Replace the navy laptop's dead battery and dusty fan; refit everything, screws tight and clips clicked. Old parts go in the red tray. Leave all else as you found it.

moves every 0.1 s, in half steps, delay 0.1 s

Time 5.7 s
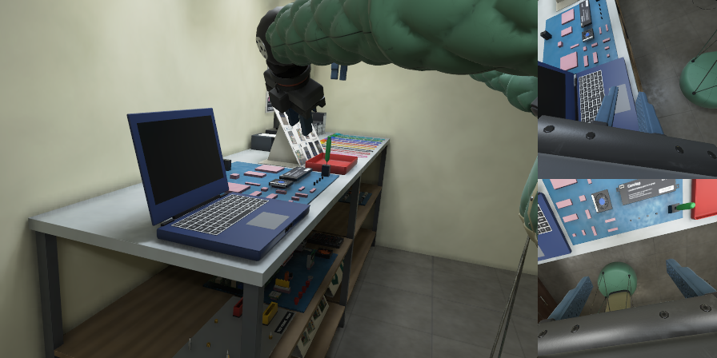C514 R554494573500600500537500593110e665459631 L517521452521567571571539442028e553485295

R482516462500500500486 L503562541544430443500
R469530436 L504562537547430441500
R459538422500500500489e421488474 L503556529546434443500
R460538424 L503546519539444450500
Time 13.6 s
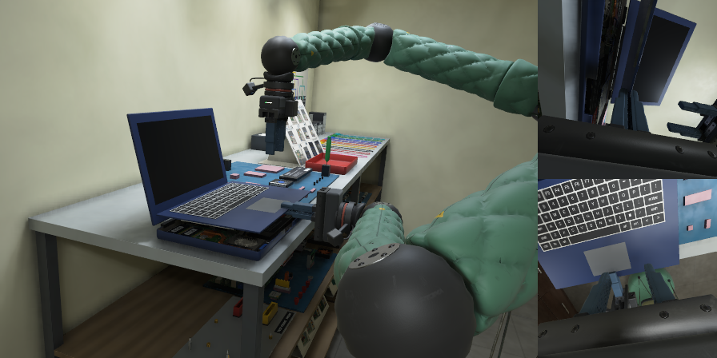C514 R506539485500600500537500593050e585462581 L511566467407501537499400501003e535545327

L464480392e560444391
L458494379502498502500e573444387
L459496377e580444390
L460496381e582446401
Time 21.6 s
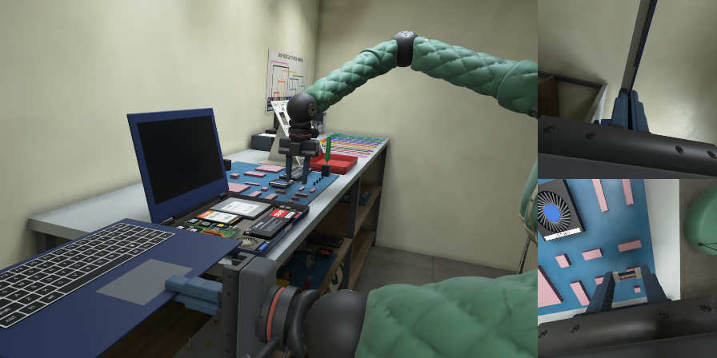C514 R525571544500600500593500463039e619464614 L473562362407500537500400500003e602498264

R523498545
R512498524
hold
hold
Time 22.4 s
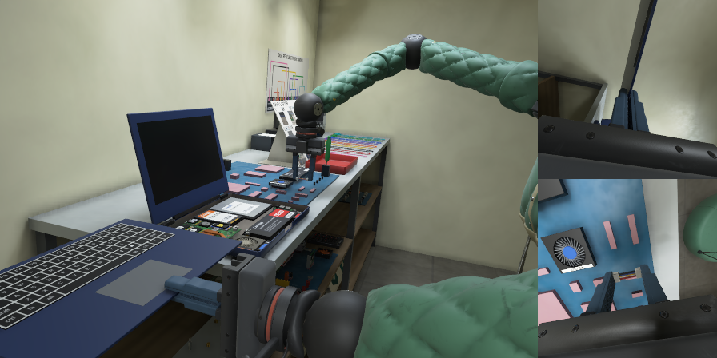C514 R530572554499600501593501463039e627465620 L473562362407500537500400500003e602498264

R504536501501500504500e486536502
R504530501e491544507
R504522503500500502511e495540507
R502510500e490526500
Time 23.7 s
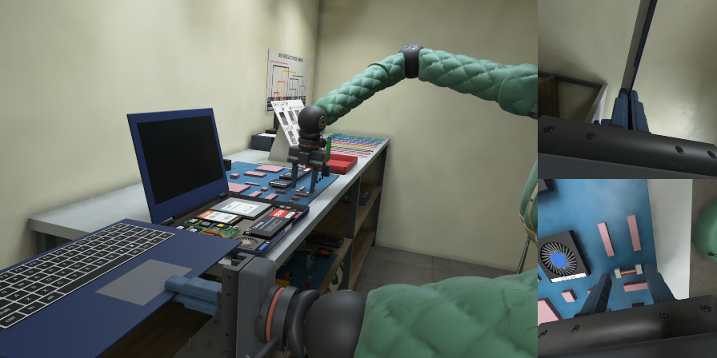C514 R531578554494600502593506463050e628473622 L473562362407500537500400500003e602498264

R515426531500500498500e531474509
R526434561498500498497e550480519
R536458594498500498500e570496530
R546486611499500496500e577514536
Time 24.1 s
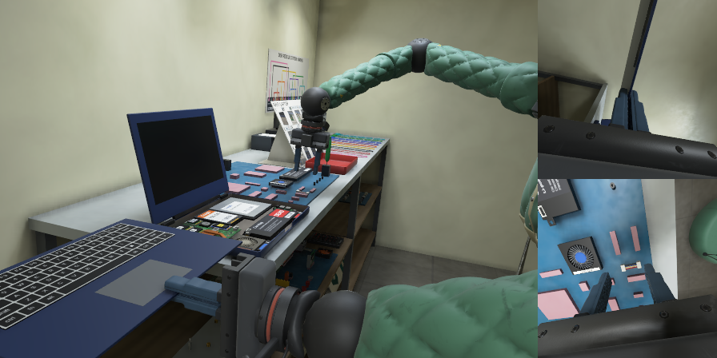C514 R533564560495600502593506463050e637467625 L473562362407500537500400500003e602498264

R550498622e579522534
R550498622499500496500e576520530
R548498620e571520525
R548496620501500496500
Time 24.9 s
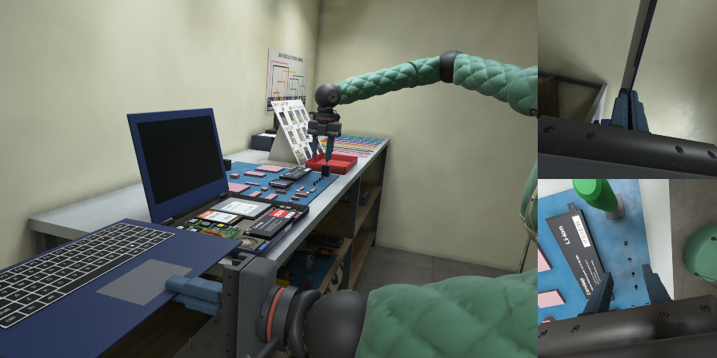C514 R551563607499600500593501464044e671476637 L473562362407500537500400500003e602498264

R510498526
R505496509
hold
hold
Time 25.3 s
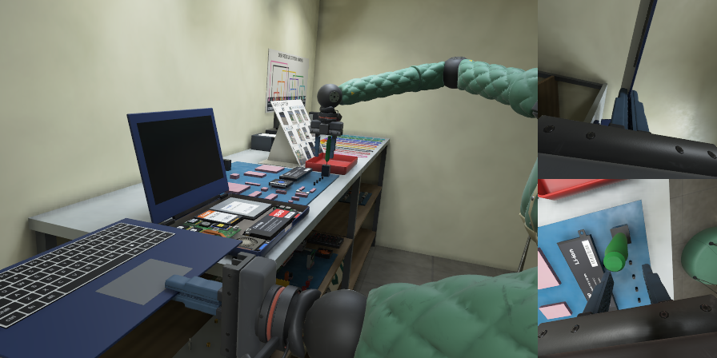C514 R554563614500600500593500464044e675480638 L473562362407500537500400500003e601498265

hold
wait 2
R502500500
hold
hold
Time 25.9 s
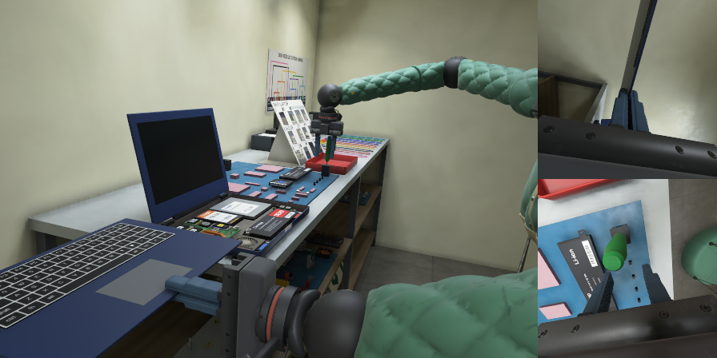C514 R554563614500600500593500464044e675480638 L473562362407500537500400500003e601498265

hold
R510496514
R515496529
R519498542
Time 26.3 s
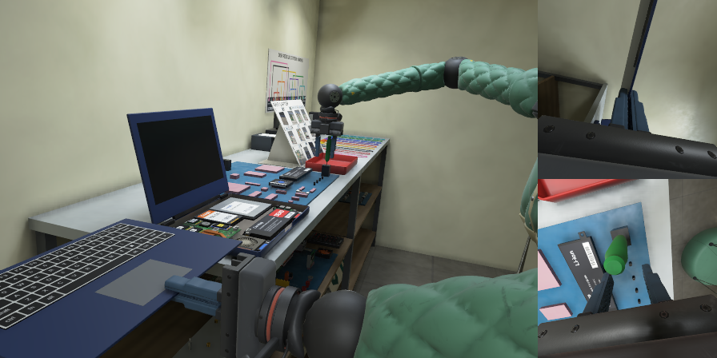C514 R554563615500600500593500464044e676480638 L473562362407500537500400500003e601498265

R519498544
R517498540
R513498531
R507498516
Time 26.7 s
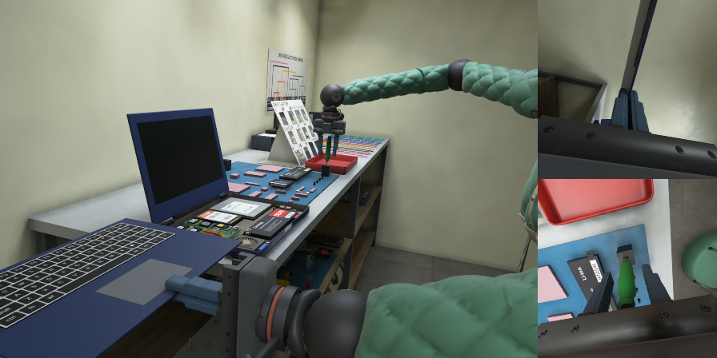C514 R558563624500600500593500463044e681482639 L473562362407500537500400500003e601498264

R505498505
hold
R502498500500500500460
R502498500500500500460
R502498500500500500460
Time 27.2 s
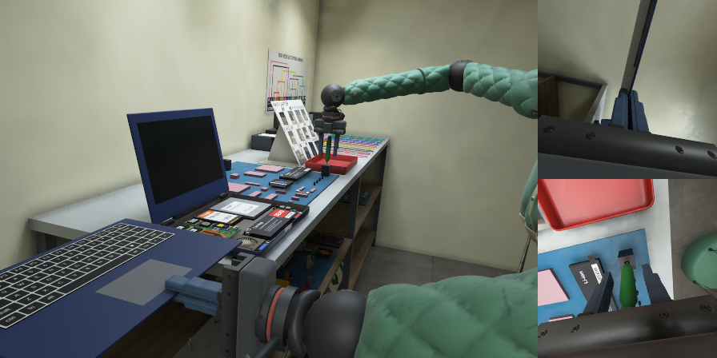C514 R558563625500600500593500464044e682482639 L473562362407500537500400500003e601498265

R502498500500500500462
hold
hold
hold
hold
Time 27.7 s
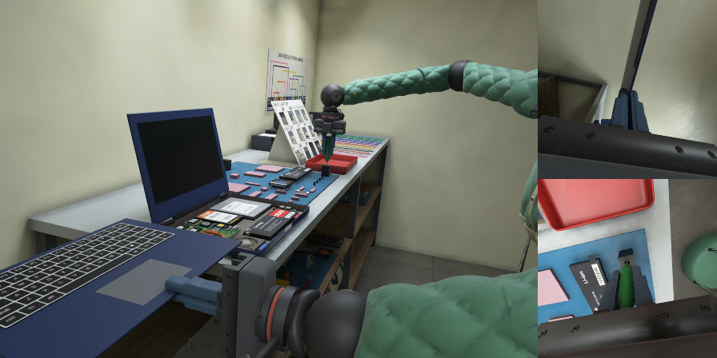C514 R558563625500600500593500463017e682482639 L473562362407500537500400500003e601498265

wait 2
R504480501
R504464501e496484497
R502452500
R502452500
R502450498500502500500
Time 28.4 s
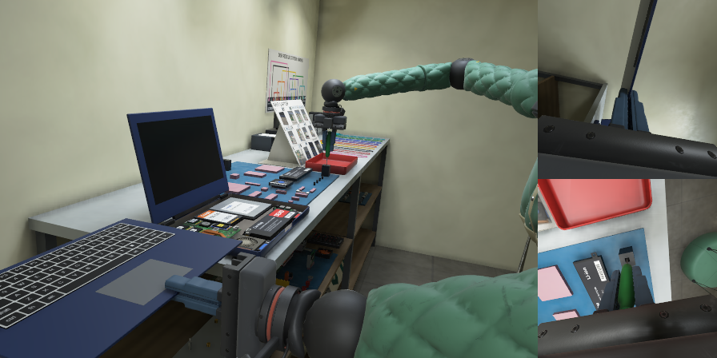C514 R558557625500600500593500464017e683480639 L473562362407500537500400500003e602498264

R499450492500508500500
R489466459500530500500
R477486421500554500500e451476491
R470498393500570500500e437472489
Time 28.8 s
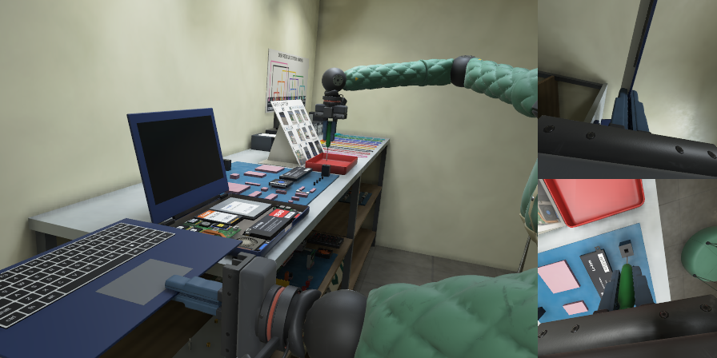C514 R557548621500600500589500455017e682478638 L473562362407500537500400500003e602498264

R468500383500578500500e425470485
R466502378500584500500e418470482
R466502378500584500500e411468476
R468502383500582502500e413472475
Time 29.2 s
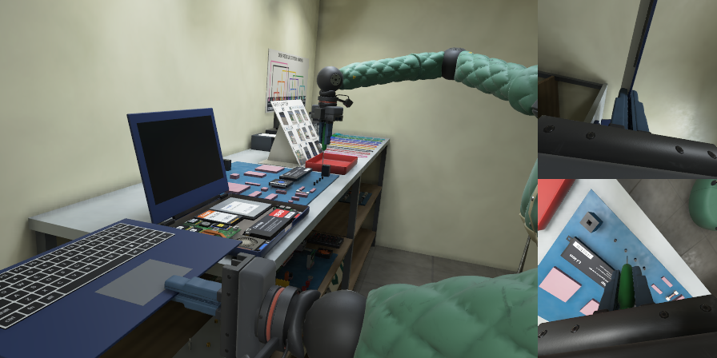C514 R550549598501600501553500415017e669471636 L473562362407500537500400500003e601498264

R466502380500584502500e406470469
R466504378498586502500e405472465
R466502378498586500500e396468455
R466502380500584500500e397470452
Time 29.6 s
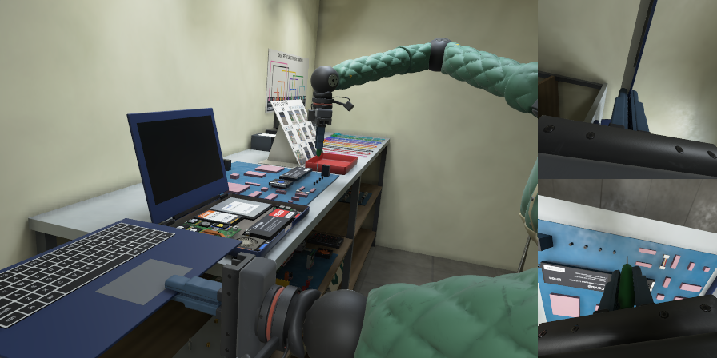C514 R543550573500600500496500400017e652465630 L473562362407500537500400500003e601498264

R466500380500584500500e397470448
R466502378500584502500e397470441
R468502381500584502500e398470433
R468500381500584502500e399472428
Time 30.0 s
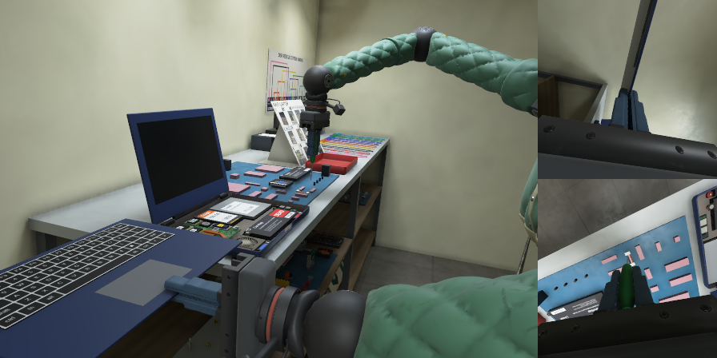C514 R535551548501600501441501420017e632458620 L473562362407500537500400500003e602498264

R466500382498584500500e400474422
R466500380498584500500
R468504383500580500500
R473510398500572502500
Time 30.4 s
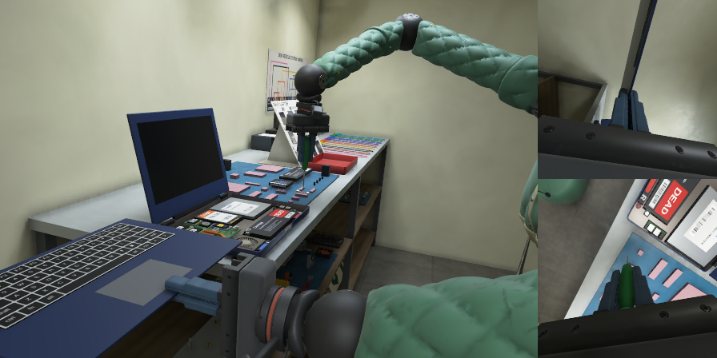C514 R527552523501600500405501468017e613450604 L473562362407500537500400500003e602498264

R478516417500560502500
R489526449498538502500
R496530477498518500500
R501522496
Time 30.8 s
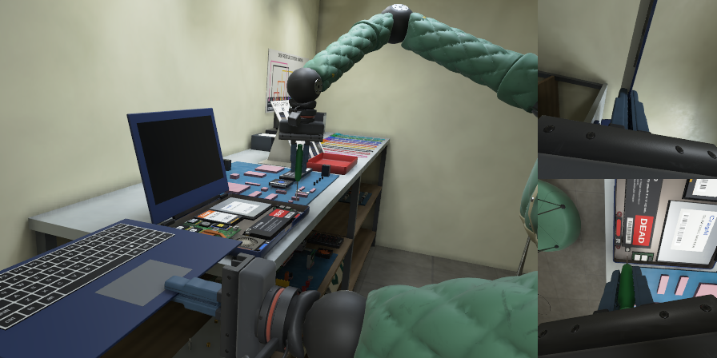C514 R522556505500600500400500509017e600448591 L473562362407500537500400500003e602498264

hold
R502496500500500502500
hold
hold
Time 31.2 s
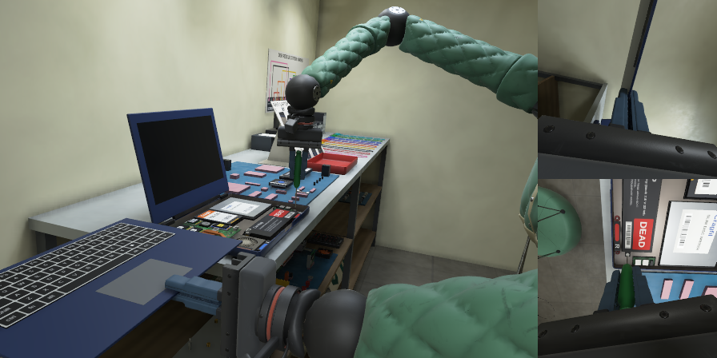C514 R522559504501600500401501512017e599450590 L473562362407500537500400500003e602498264

R502502502500530500500e487492481
R502506502500554500500
R502504502502542500500
R504506501
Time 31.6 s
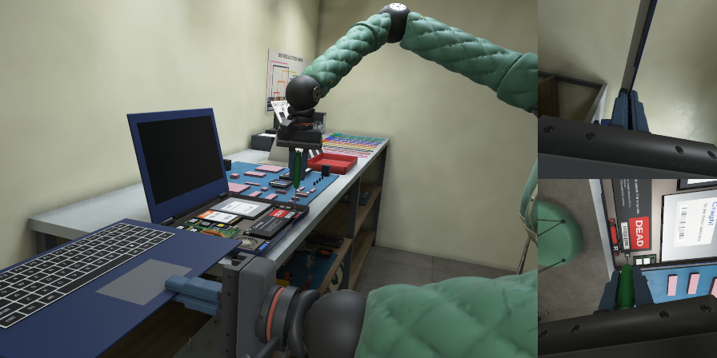C514 R522559504500600500405500530017e598447588 L473562362407500537500400500003e602498264

R504504501
R504506501500492500500
R502502500500454500500
R502500500498410500500
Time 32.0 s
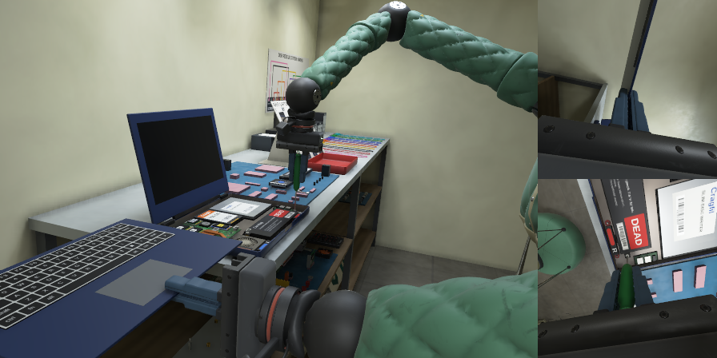C514 R522561504500600501407500536017e598447587 L473562362407500537500400500003e602498264

R502500500498386500500
R504502501498382500500e491546517
R504502501498380500500
R504502501498382500500
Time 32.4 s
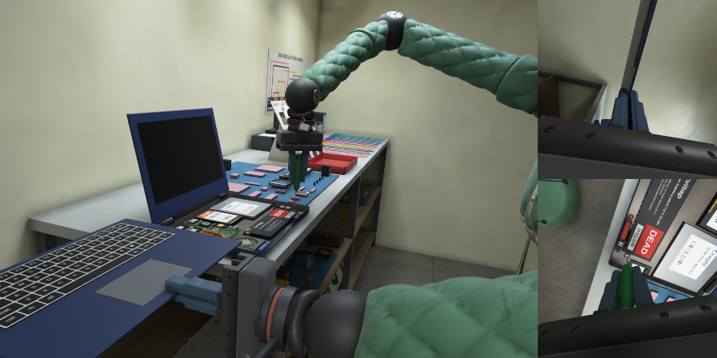C514 R522561504500600501406501465017e597454592 L473562362407500537500400500003e602498264

R504502501498380500500e492540511
R504502501498380500500
R504502501498380500500
R504502501498380500500e492538509
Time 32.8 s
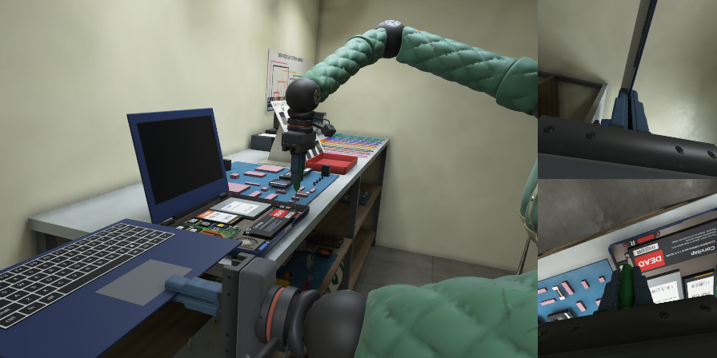C514 R522561504500600501463501407017e598460595 L473562362407500537500400500003e602498264

R504502501498382500500
R504502501500382500500
R502502500500382500500e491532503
R502502502498386500500
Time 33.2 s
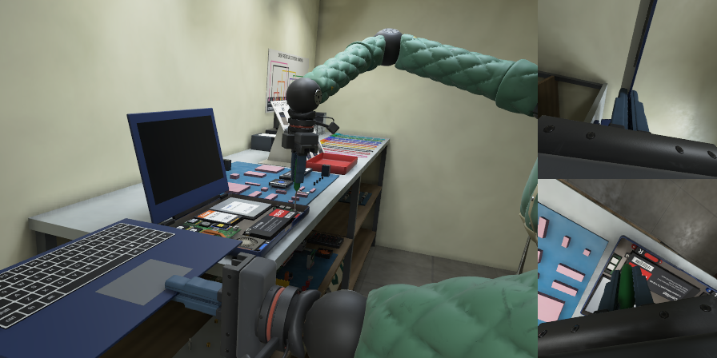C514 R522561504500600501546501411017e598466597 L473562362407500537500400500003e602498264

R502502502498386500500
R504502503498386500500e491532503
R502502500500386500500
R502502500500384500500e490524498
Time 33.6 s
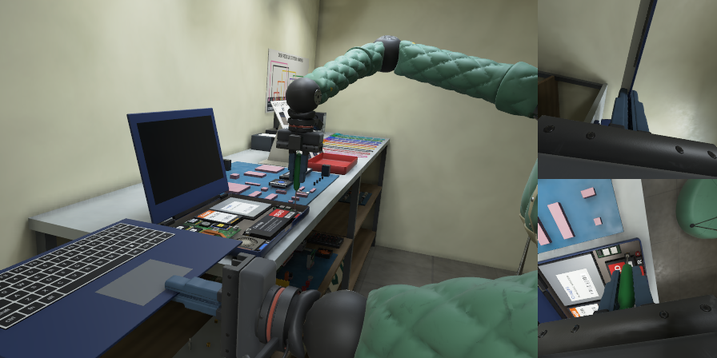C514 R522561504500600500596500472017e598470599 L473562362407500537500400500003e602498264

R502502500500384500500
R502502500498386500500
R504502501500388500500e492524499
R504502501498386502500
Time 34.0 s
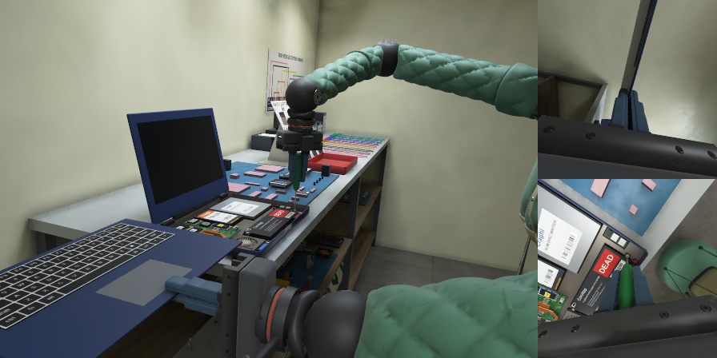C514 R522561504500600500586499550017e598474600 L473562362407500537500400500003e602498264

R502502500498386500500e492522499
R502502502500384500500
R502502500500386500500e490520496
R502502500500388502500
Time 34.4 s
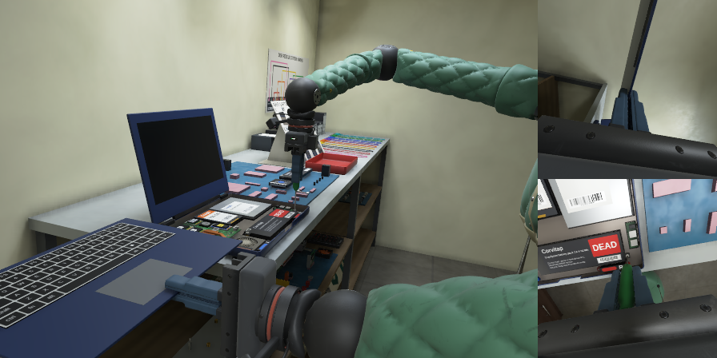C514 R522561504501600500523500597017e598477601 L473562362407500537500400500003e602498264

R502502500500388500500e492518497
R502502500498392500500
R502502500498432500500
R504502501498472502500
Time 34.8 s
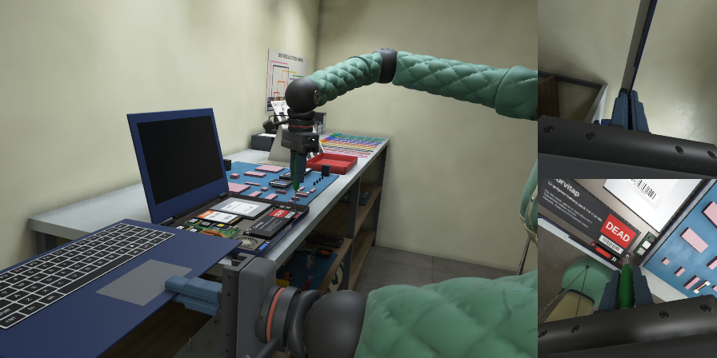C514 R522561504501600500455500589017e598480602 L473562362407500537500400500003e602498264

hold
hold
R502496500
R502492500500508500500
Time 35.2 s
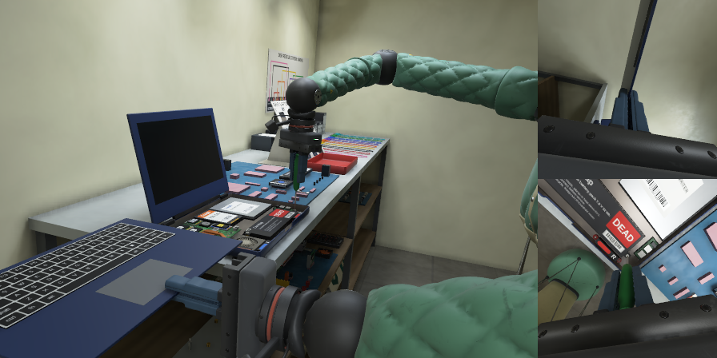C514 R522561504500600500437500578017e598480602 L473562362407500537500400500003e602498264

R502492500500548500500e492494490
R504494501500590500500e492490490
R504496503500610500500
R504496503500614500500e493488491
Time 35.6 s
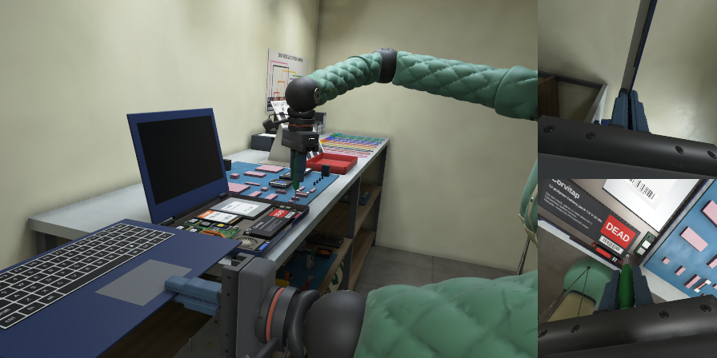C514 R522560504500600500466500594017e598479602 L473562362407500537500400500003e602498264

R502498502500616500500
R502496500500618502500
R502498500500616500500e492490490
R504496501500616500500
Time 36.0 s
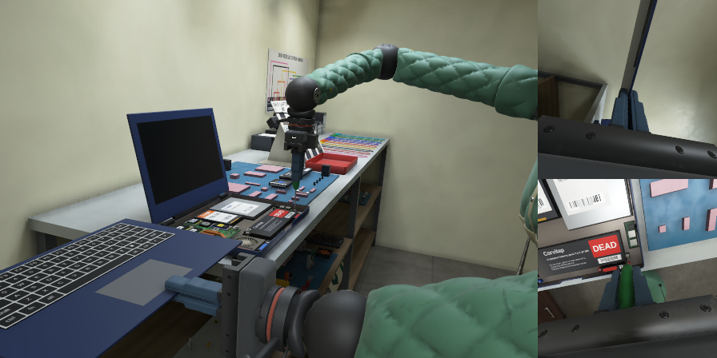C514 R522560504500600500545500589017e598476601 L473562362407500537500400500003e602498264

R504496501500618500500
R504498501500616502500e492490488
R502496502500618502500
R502496500500616500500e491482484
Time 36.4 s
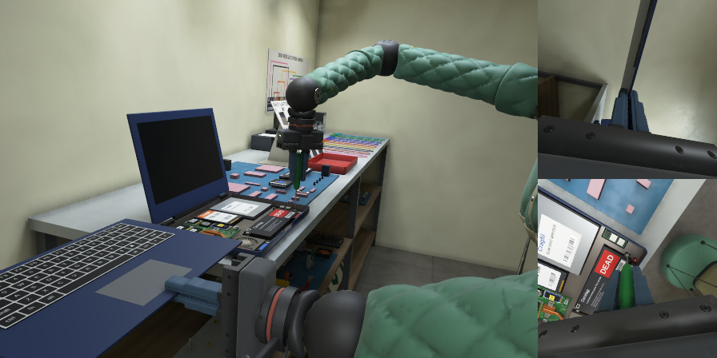C514 R522560504500600500597500526017e598472600 L473562362407500537500400500003e602498264

R502496500500616500500
R502496500500618500500
R504498501500618500500e489486484
R504498501500616500500
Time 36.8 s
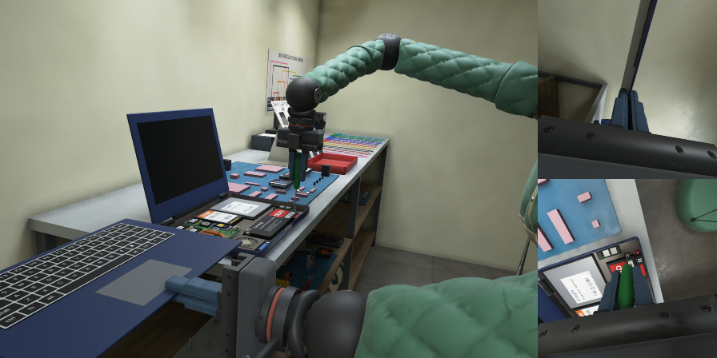C514 R522560504500600500584500445017e598468599 L473562362407500537500400500003e602498264

R504496501500616500500e491476482
R502496502500618500500
R502496502500618500500
R502498500500618500500e489480480
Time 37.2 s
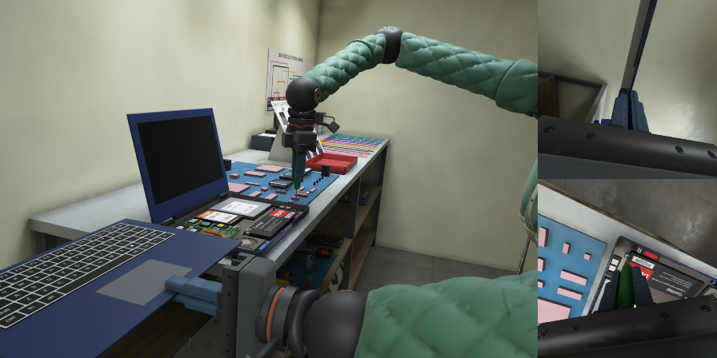C514 R522560504500600500517500401017e598463597 L473562362407500537500400500003e602498264

R504498501500616500500
R502496500502618500500
R502496500502616500500e490474476
R502496500500614500500
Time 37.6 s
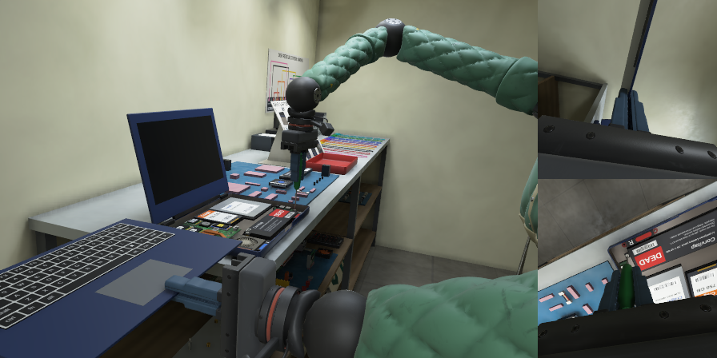C514 R522560504500600500437500423017e598457594 L473562362407500537500400500003e602498264

R502496500500616500500
R504498501500618500500e489470472
R504496503500614500500
R502498502500582500500
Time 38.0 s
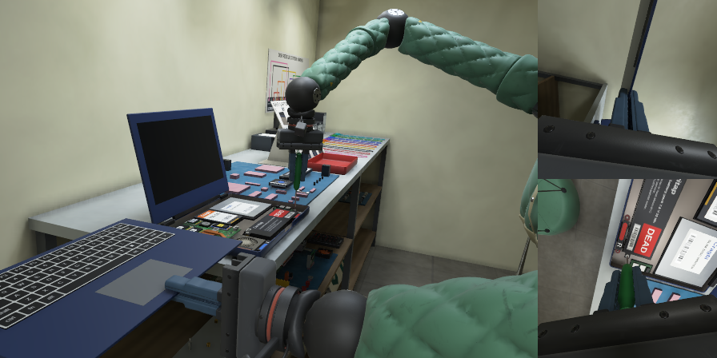C514 R522560504501600500400501495017e598450590 L473562362407500537500400500003e602498264

R502506500500538500500
R504506501500476500500
R504504501500422500500
R504502501498390500500e493544519
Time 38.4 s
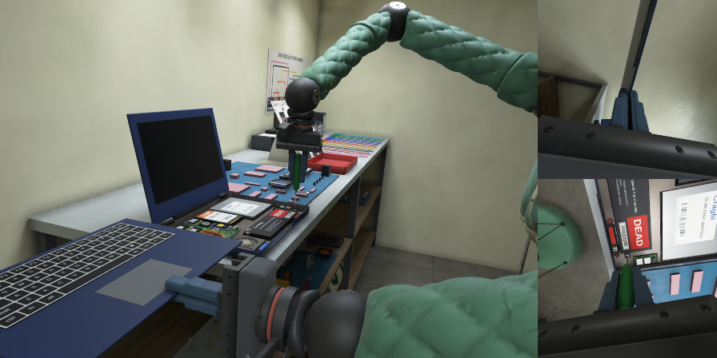C514 R522561504501600501403500524017e597447588 L473562362407500537500400500003e602498264

R504502501498382500500
R504502501498380500500
R504502501498380500500e491546515
R502502500498380500500
